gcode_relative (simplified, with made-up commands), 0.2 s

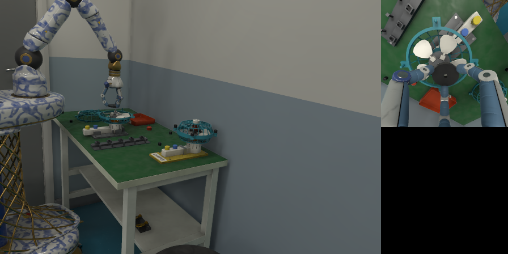R 407 -176 162, 0 1 -100, 11 99 1, 51, tips 0 -32 147, 31 18 146, -29 17 146. Base. Camera -667 -1376 509, 81 53 -27, 57 -82 9

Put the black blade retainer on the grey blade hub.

G91 G1 X0.2 Y-10.8 Z-2.8 A0.0 B0.0 C0.0 S36.8
